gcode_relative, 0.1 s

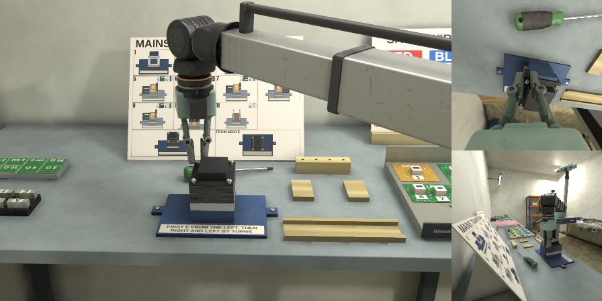R 677 -582 103, 0 0 -100, -97 -23 0, 13. Base. Camera 566 285 505, 6 -91 -41, -100 -6 -2

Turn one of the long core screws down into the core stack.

G91 G1 X1.9 Y1.5 Z-0.1 A0.0 B0.0 C12.8 S22.5
